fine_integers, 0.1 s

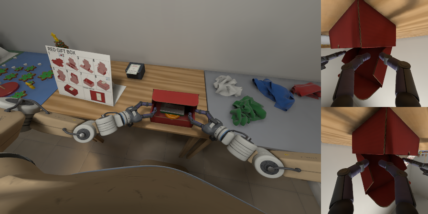R 405 -106 901, 72 61 -34, -65 76 1, 23, tips 0 -22 146, 0 17 147. L 406 113 901, 72 -60 -34, 64 77 0, 20, tips 0 19 146, 0 -18 147. Base. Head 10 55. Camera 91 13 1371, 56 10 -82, 17 -99 0
40495,-10562,90105,-6687,18337,4740,2253,0,-2179,14626,0,1734,14674,40634,11267,90110,6615,18274,-4662,2010,0,1911,14612,0,-1758,14658,0,0,0,1730,9588

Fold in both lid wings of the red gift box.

40264,-10608,90494,-7491,18056,5292,1854,0,-1847,14624,0,1772,14682,40370,11289,90541,7402,18059,-5222,1802,0,1774,14583,0,-1766,14652,-7,-10,0,1721,9585
